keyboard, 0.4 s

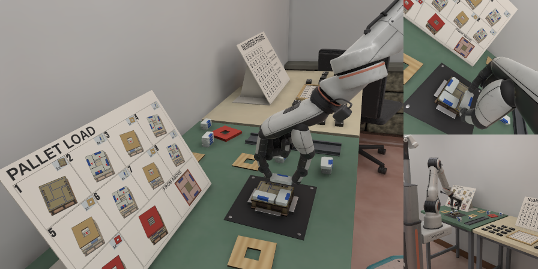R 158 412 626, -1 100 0, -90 -1 44, 28, tips 21 32 176, 21 99 178, 9 63 90, -14 61 80, -31 59 73. Base. Camera 483, -4 42 91, 100 9 0

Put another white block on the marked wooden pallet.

> a1 f11 k1 x15
